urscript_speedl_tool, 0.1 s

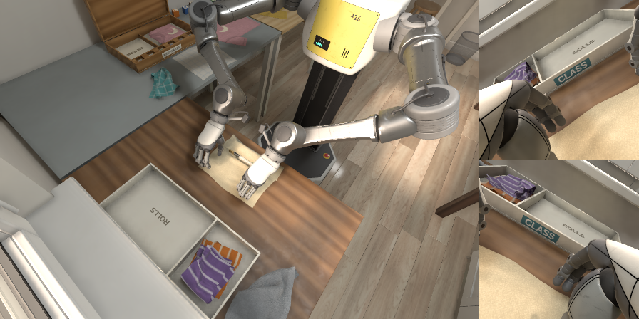R -52 732 492, 7 99 -10, -64 -4 -77, 52, tips 13 16 134, 24 84 136, 7 85 135, -11 85 132. L 76 732 389, -11 99 4, 64 4 77, 51, tips 13 -17 134, 25 -85 135, 6 -85 135, -11 -86 131. Base. Camera 774, 5 83 56, 100 -6 0

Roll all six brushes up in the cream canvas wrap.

speedl(in_tool([0.024, -0.114, -0.059, -0.08, 0.08, 0.00]), a=5) # right
rq_move(129) # right
set_thumb([0.002, 0.015, 0.001]) # right
set_index([0.000, 0.000, 0.000]) # right
set_middle([0.000, 0.000, 0.000]) # right
set_ring([0.000, 0.000, 0.000]) # right
speedl(in_tool([0.016, 0.106, -0.055, 0.09, 0.12, 0.01]), a=5) # left
rq_move(130) # left
set_thumb([0.000, 0.000, 0.000]) # left
set_index([0.000, 0.000, 0.000]) # left
set_middle([0.000, 0.000, 0.000]) # left
set_ring([0.000, 0.000, 0.000]) # left
set_base([0.000, 0.000, 0.00])
